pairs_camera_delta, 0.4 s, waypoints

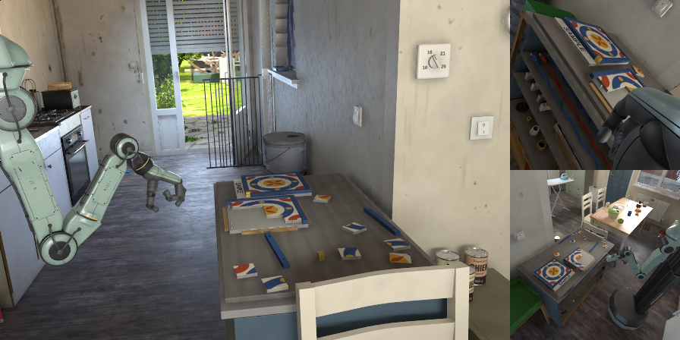R -288 123 1511, 4 96 28, 82 -19 53, 37, tips 20 18 138, 20 95 138, 8 53 89, -14 48 79. Base. Camera 617, -5 -96 -27

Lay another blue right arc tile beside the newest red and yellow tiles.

position x=+0 y=+0 z=+1 rotation rx=-0.1 ry=+0.0 rz=+0.0 grip=+1 thumb thumb_x=+0 thumb_y=+0 thumb_z=+0 index index_x=+0 index_y=+0 index_z=+0 middle middle_x=+0 middle_y=+0 middle_z=+0 ring ring_x=+0 ring_y=+0 ring_z=-1 | base forward=-10 left=+0 turn_left=-2.1
